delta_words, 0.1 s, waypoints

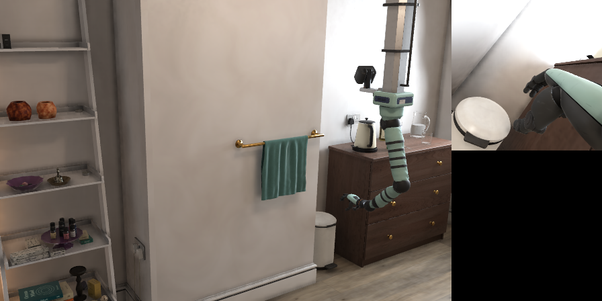R 834 1165 3077, -32 71 63, -31 -71 63, 60, tips 15 10 125, 24 85 126, 5 84 125, -11 40 66, -27 37 60. Base. Camera 1703, 0 25 97, 100 -1 0

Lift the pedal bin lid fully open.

R down 55 tipaway 0 open 1t500500500i500501500m500500500r500500500l500500499 B500500500
